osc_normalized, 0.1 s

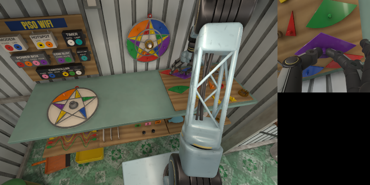R 688 -285 108, 0 0 -100, 43 90 0, 6, tips 0 -15 175, 30 96 176, 0 14 178, -30 96 176. Base. Camera 17 188 723, 65 -13 -75, -19 -98 0

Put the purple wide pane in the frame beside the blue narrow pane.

[-0.025, 0.152, -0.001, -0.009, 0.003, -0.103, 1.00, 0.000, 0.000, 0.000, 0.000, 0.000, 0.000, 0.000, 0.000, 0.000, 0.000, 0.000, 0.000, 0.000, 0.000, 0.000]
